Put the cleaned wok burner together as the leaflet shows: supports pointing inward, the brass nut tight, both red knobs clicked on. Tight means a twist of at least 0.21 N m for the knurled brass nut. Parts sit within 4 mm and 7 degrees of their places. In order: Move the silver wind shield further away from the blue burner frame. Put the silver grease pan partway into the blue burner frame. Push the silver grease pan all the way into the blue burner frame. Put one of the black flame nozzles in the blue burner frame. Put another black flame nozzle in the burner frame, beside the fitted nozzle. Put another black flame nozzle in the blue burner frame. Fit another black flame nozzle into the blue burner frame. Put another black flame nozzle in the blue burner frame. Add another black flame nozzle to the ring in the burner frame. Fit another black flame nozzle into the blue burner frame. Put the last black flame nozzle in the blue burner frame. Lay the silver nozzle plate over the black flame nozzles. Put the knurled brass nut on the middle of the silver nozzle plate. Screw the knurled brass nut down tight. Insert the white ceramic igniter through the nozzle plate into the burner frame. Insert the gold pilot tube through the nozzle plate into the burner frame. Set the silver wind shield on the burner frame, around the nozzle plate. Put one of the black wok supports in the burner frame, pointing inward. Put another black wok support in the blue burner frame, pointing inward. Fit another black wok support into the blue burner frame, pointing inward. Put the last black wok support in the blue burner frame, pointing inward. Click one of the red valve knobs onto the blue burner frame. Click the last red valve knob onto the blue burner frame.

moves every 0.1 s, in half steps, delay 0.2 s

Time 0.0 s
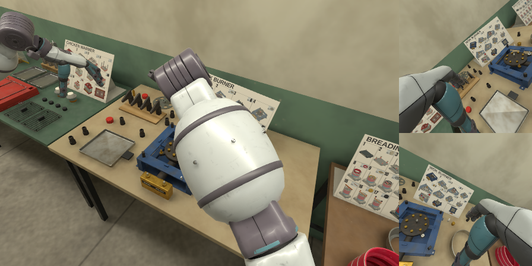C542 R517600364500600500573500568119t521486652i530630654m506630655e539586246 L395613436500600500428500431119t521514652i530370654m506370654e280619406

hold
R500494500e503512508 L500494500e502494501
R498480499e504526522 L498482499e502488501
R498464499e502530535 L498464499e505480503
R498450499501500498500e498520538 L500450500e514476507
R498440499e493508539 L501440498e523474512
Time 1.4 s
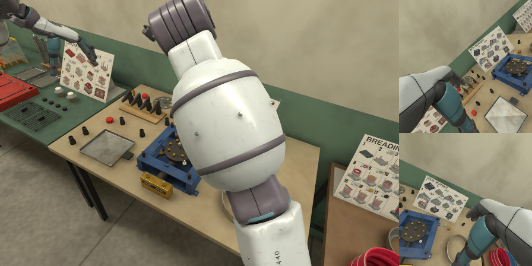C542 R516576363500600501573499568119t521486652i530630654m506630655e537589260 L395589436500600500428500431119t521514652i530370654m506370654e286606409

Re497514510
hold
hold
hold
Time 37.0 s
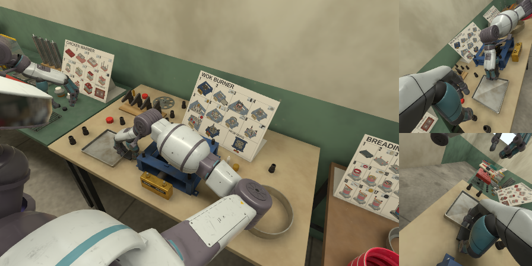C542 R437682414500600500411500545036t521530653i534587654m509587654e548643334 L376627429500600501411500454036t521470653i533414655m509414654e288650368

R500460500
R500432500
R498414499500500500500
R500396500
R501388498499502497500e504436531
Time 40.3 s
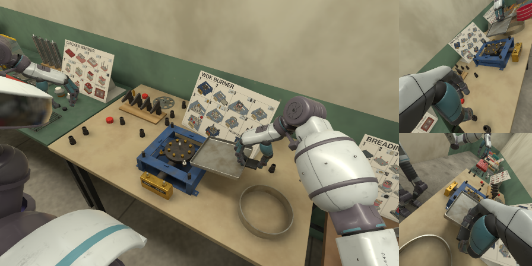C542 R562640371512599494413513547036t521531653i534587654m509588655e587609259 L376627429500600501411501454036t521470653i533414655m509414654e288650368

R505598498498500499500
R500584500
R497564501
R498546499
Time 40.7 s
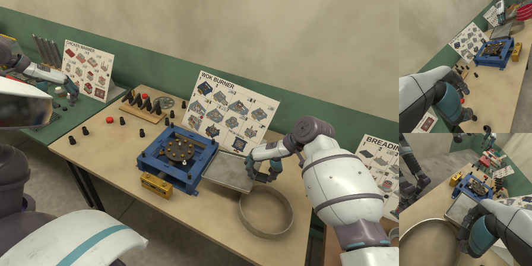C542 R571655368513599493413515547036t521531653i534587654m509588655e587612254 L376627429500600501411501454036t521470653i533414655m509414654e288650368

R498524499
hold
hold
hold
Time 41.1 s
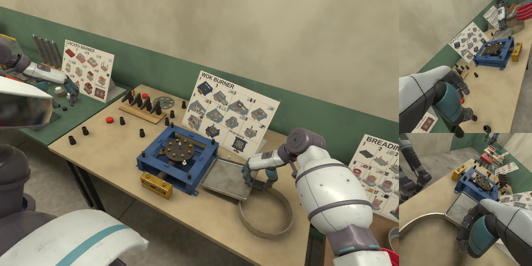C542 R571666368514599492413516547036t521531653i534587655m509588655e586615253 L376627429500600501411500454036t521470653i533414655m509414654e288650368

hold
R499496502504500502500e502492496
R497496505505500503500
R482496513
R462500521504500502500
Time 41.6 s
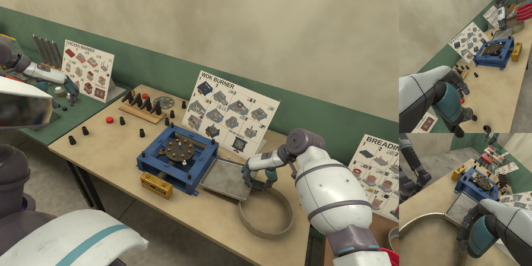C542 R571666368514599493413515547036t521531653i534587654m509588655e586615253 L376627429500600500411500454036t521470653i533414655m509414654e288650368

R449502530504500500500
R444504529506500501500
R445504528506500501500
R448504527507500499500
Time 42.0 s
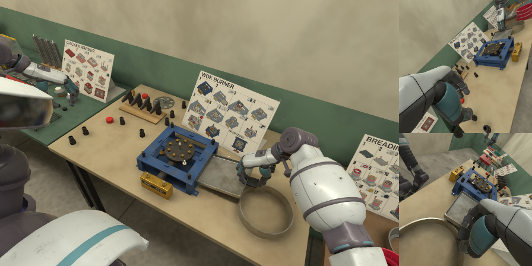C542 R565666372514599496413514547036t521531653i534587654m509588655e586616256 L376627429500600501411500454036t521470653i533414655m509414654e288650368

R448508527507500499500e498508521
R449510525509500500500
R452510522
R455506522
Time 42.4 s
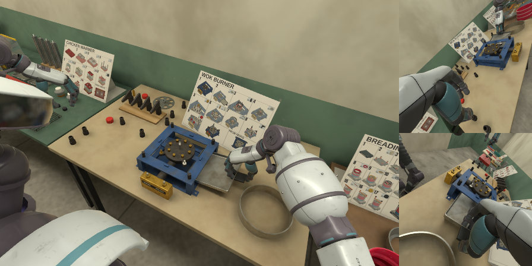C542 R554668378515599499413514548036t521531653i534587654m509588655e585619260 L376627429500600500411500454036t521470653i533414655m509414654e288650368

R459504517501496503500
R463504515
R468502510503496504500
R476504508503496504500
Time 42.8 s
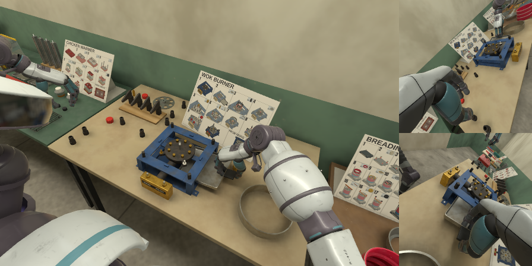C542 R545669383516599501413513547036t521531653i534587654m509588655e585621265 L376627429500600500411500454036t521470653i533414655m509414654e288650368

R487512502503498508500
R499524502503500515500
R507530499501500519500
R507530499501500519500
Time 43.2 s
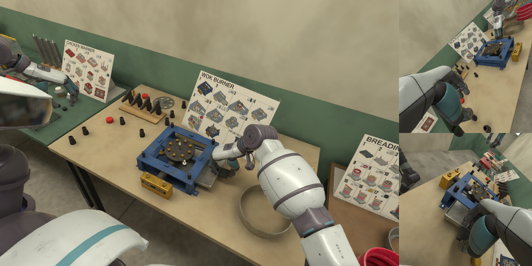C542 R540671385514599503412511545036t522531653i534587655m509587655e584624268 L376627429500600501411500454036t521470653i533414655m509414654e288650368

R507532499501500519500
R505532498501500519500e496512491
R503522499
hold
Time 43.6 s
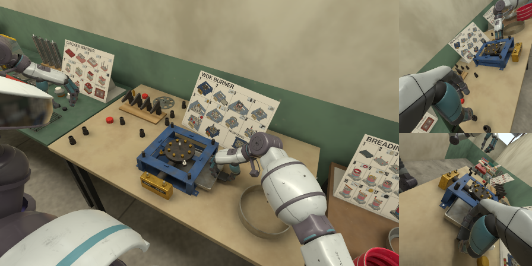C542 R541677385502600503411500546036t522531653i534587655m509587655e583627265 L376627429500600501411501454036t521470653i533414655m509414654e288650368

R500500500
hold
hold
R500498500500500500500t501519496i499489498m500489497
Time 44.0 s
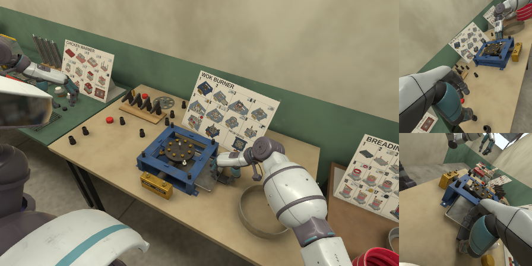C542 R541681385497600503411496546036t522531653i534587655m509587655e583628264 L376627429500600500411500454036t521470653i533414655m509414654e288650368

Rt501500500i500499500m500499500
Rt500499500i500501500m500501500
hold
Rt500501500i500501500
Rt500500499i500501500m500501500
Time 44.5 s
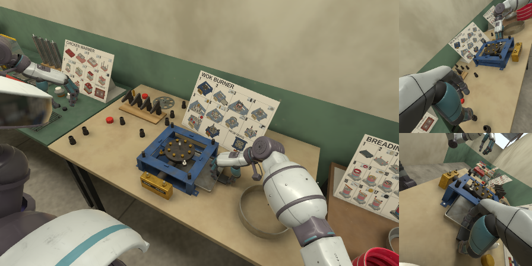C542 R541680385497600503411496546040t522528653i534589655m509589655e583628265 L376627429500600500411500454036t521470653i533414655m509414654e288650368

Rt500498500i500503500m500503500
R500496500t500498499m500503499
R501482498i500501500
R502470496t500498500i500499500m500499500
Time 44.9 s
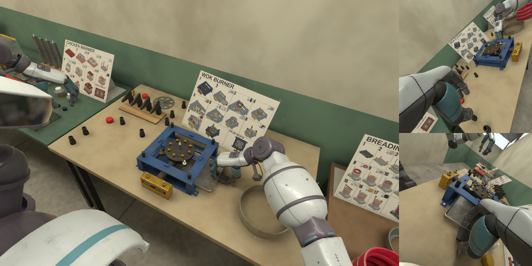C542 R541680385497600503411496546044t522527653i534591655m509591655e583628264 L376627429500600501411500454036t521470653i533414655m509414654e288650368

R503468495497508501500t500499501i500498500
R505474491497518501500t500500501
R506482492497528501500
R506488492497534501500
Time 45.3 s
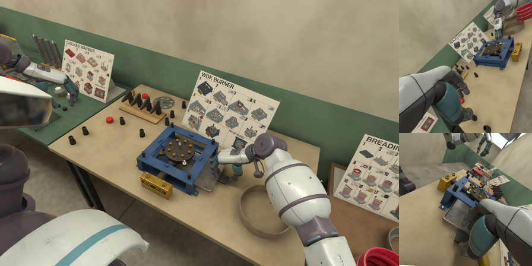C542 R541675384497600502413496549046t522525653i534591655m509591655e583626264 L376627429500600500411500454036t521470653i533414655m509414654e288650368

R505492491496536503500
R507492490496534503500
R507494490496534503500
R507494490496536503500
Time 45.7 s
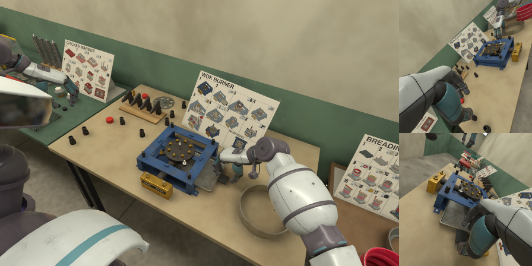C542 R543673382496600501427497568044t522526653i534590655m509591655e584623257 L376627429500600500411501454036t521470653i533414655m509414654e288650368

R506494489498536504500
R506494489498534504500e503476468
R507498490498534504500
R508500489499536502500
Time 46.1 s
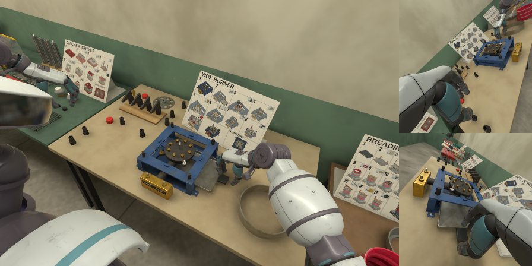C542 R544671380494600499446497584044t522526653i534590655m509591655e585620251 L376627429500600500411501454036t521470653i533414655m509414654e288650368

R506502488498536504500
R508502489498534504500
R507502490498534504500
R507504490498536504500
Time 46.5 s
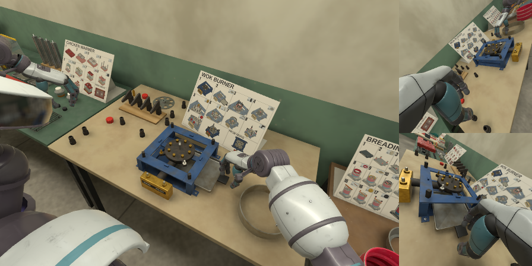C542 R545671378492600499468498595044t522526653i534590655m509591655e585616244 L376627429500600500411501454036t521470653i533414655m509414654e288650368

R506506489498536504500
R507508490499534502500
R507506490499534502500
R507508490500534504500
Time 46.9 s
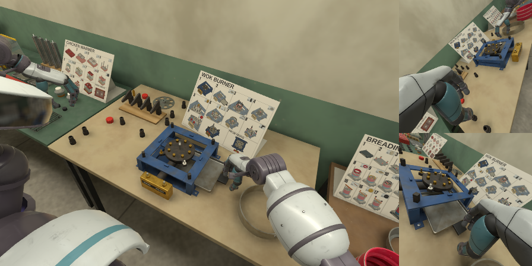C542 R547672376489599500493499600044t522526653i534590655m509591655e584615240 L376627429500600500411501454036t521470653i533414655m509414654e288650368

R506508489500536504500
R506508489500536504500
R505508491501534503500
R506508492501534503500
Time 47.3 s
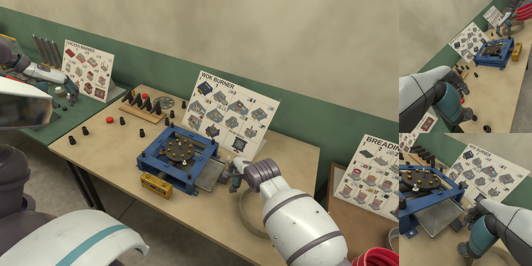C542 R548674374486599503517500598044t522526653i534590655m509591655e584614236 L376627429500600500411501454036t521470653i533414655m509414654e288650368

R505508491499532502500e500498496
R504506493499526502500
R503504495499520502500
R500506496499514502500
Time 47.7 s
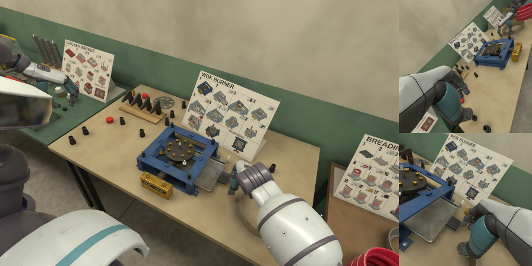C542 R549675372485599506540500592044t522526653i534590655m509591655e583614235 L376627429500600501411501454036t521470653i533414655m509414654e288650368

R501502498500508500500
hold
hold
hold
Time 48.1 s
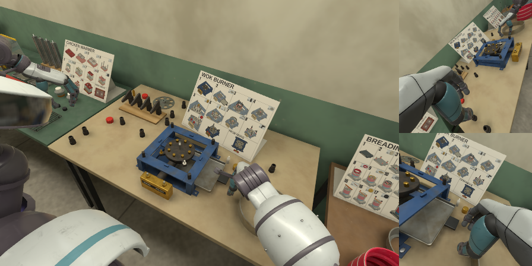C542 R549676372485599508547500588044t522526653i534590655m509591655e583615235 L376627429500600500411500454036t521470653i533414655m509414654e288650368

R500514500
R496526500
R481530506
R467520516
R454510523
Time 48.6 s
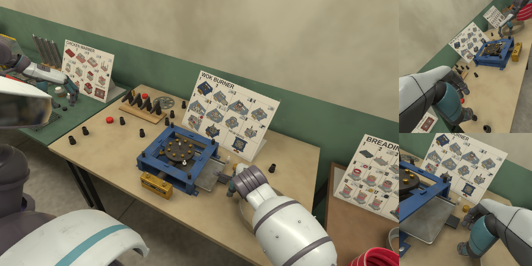C542 R549679372485599507547501588044t522526653i534590655m509591655e583616235 L376627429500600501411500454036t521470653i533414655m509414654e288650368

R450504526
R448500527
R449500528i499500500
R448500527e497532548
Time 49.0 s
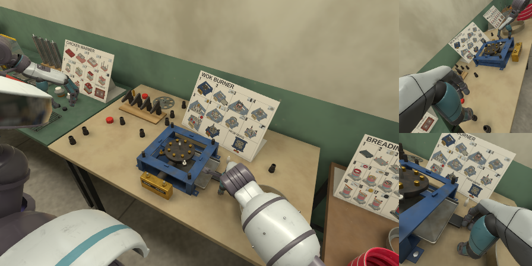C542 R540681376485599508547500588044t522526653i534590655m509591655e583622241 L376627429500600501411500454036t521470653i533414655m509414654e288650368

R449500528e496528550
R456500524
R465500520
R473500513
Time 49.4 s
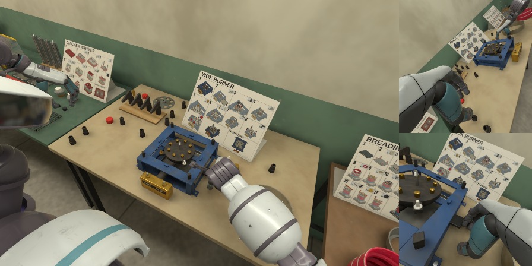C542 R530681382485599508547500588044t522525653i533590655m509591655e582629251 L376627429500600501411500454036t521470653i533414655m509414654e288650368

R481500510i501500500
R490500506
hold
hold
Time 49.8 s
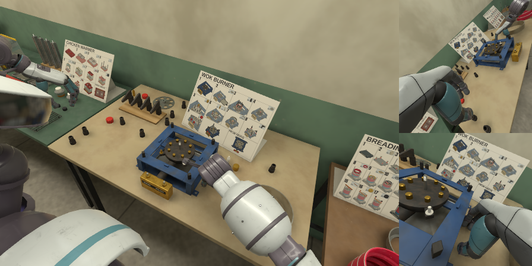C542 R525681385485599507547500588044t522525653i533590655m509591655e581633257 L376627429500600501411500454036t521470653i533414655m509414654e288650368

R502482496t500504500i500496500m500496500 L516500504500504500500t500499500i500501500
R504462493500498500500t500505499i500497499m500497499 L535500511500508500500t501493499i500504499m500503499
R514438482501494498500t501517496i499491498m500492497 L558500519500514500500t500498500i500501500m500501500
R521428473499488497500t502528492i499486496m499487495 L572500522500518500500t500493499i500503499m500503499
R529420466499484497500t499496501i500502501m500500501 L581498522501520498500t499503501i500499501m500499501e504440554
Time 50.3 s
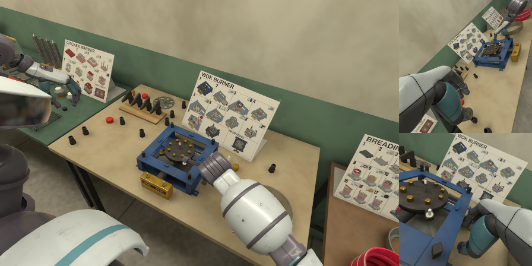C542 R525678384485599508547500588039t522528653i534587655m509588655e581632257 L379627430500600500410500456033t522469653i533415654m509415654e288648370

R528422463497482496500t499487504i501506502 L581498522501520498500e507438556
R529422461497482496500 L580502524501520498500e524458558
R529422461497482496500 L582508525501520498500t500502500e549492562
R532418460497482496500t500499500 L586516525501522498500e571524562
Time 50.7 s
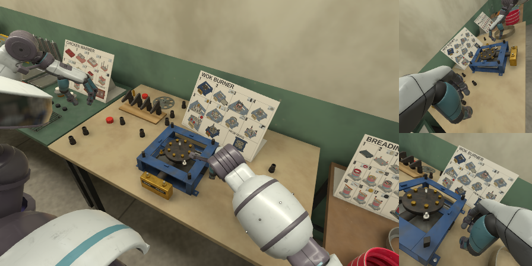C542 R530663378487599506538499592028t522535652i533584654m509584654e584621250 L394627435499600500405499468032t521467653i533415655m509416654e289635381

R537412456497480496500 L590530527501524498500
R542406450498478495500 L591544525501524498500
R547412441498478495500 L586560522501524498500
R551420432498478495500 L576570519501524498500
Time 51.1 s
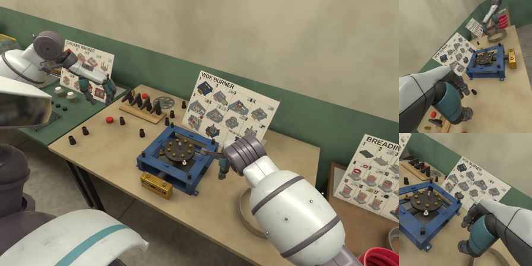C542 R536646369490599503526500597035t522530653i534586655m509586654e585609239 L410630440499600500402499482034t521469653i533415655m509415655e302637394

R559440420498478495500 L569576520501526498500
R567456415500478496500 L567582519503526499500
R572478409499478497500 L565582518502526501500
R573490407497478496500e441424388 L563582517502524501500
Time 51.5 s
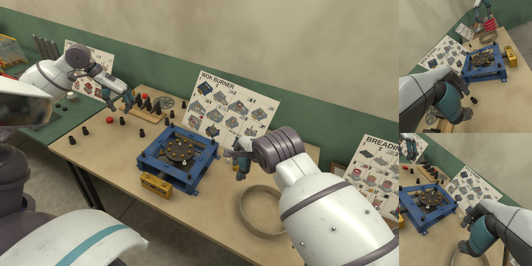C542 R546630356495600501510500599035t522530653i534586655m509586655e582594221 L426644444500600499400500500034t521469653i533415655m509415655e317646400

R567500415498480495500e443438407 L557574516500522500500
R558500429500482496500e449456424 L547566513500518500500
R543502443499486497500e461468446 L533550510503512499500
R533500459500492500500e472478467 L520540506
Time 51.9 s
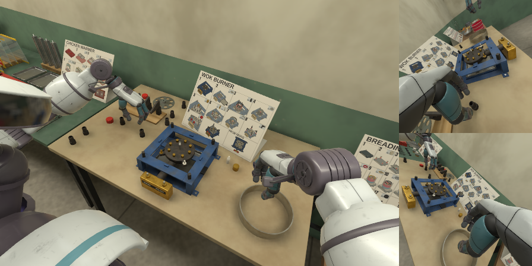C542 R560627338499600500495500600035t522530653i534586655m509586654e570579199 L439660448500600499401500517034t521469653i533415655m509415655e329654402

R516502477498496499500 L508524502
R506500492 L502508501500500500500
hold
hold
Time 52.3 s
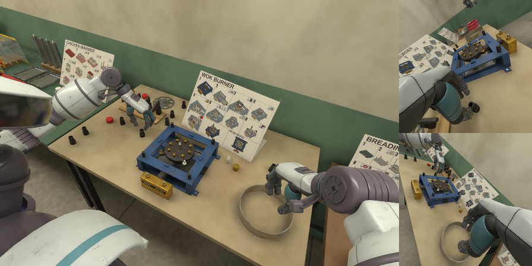C542 R567627329500600501488499599035t522530653i534586655m509586655e564574190 L443668450500600500402500522034t521469653i533415655m509415655e334657402

hold
L499510497t500497500i500505500m500503500
L499520497t500495500i500507500m500505500
R500500500 L499532497t500495500i500507499m500505500
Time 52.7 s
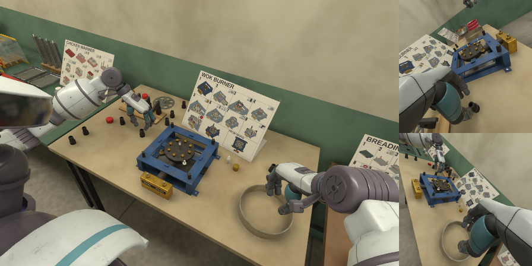C542 R567627329500600500488500599035t522530653i534586655m509586655e564574191 L443668450500600500402500522034t521469653i533415655m509415655e334657402

L500534500t500496500i500507499m500505500
L500532500t500496500i500506500m500505500
L500522500t500496500m500505500
L498512499t500496500i500505500m500505500
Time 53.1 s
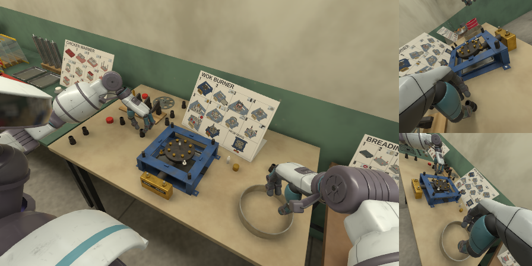C542 R567627329500600500488500599035t522530653i534586655m509586655e564574191 L443674449500600500402500522022t521464653i533423654m509421655e333659401

Lt500501500i500506500m500505500
L500502500t500501500i500501500m500506500
Lm500506500
Li500499499m500506500
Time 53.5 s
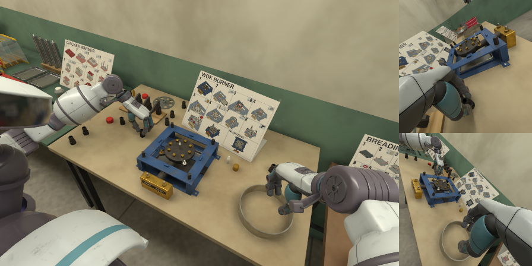C542 R567627329500600500488500599035t522530653i534586655m509586654e564574191 L443677449500600500402500522013t521462653i534428655m509427655e333660400

Lt501495499i500504499m500501499
Lt501489497i499507498m500502497
Lt501488497
Li499506498m500503498
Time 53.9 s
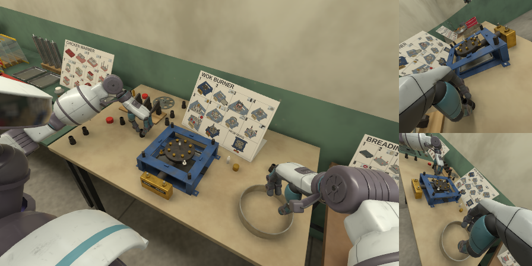C542 R567627329500600500488500599035t522530653i534586655m509586654e564574191 L443677449500600500402500522012t521463653i534429655m509432655e333660400

hold
hold
Le493488505
Le476466515
